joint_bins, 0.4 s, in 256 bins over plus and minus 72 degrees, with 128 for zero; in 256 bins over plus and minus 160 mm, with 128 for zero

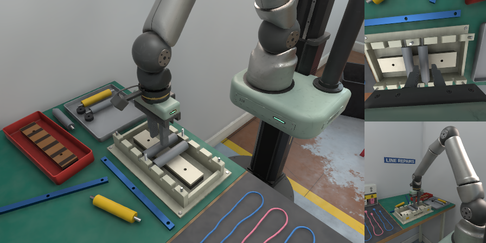R joints 12 24 12 116 -7 41 3, 490 -18 73, 0 0 -100, 2 -100 0, 29. Torso joints 461. Base. Camera 786 392 539, -52 -57 -64, -73 68 -1

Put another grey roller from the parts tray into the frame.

142 129 126 125 129 130 111 67 128 128 128 128
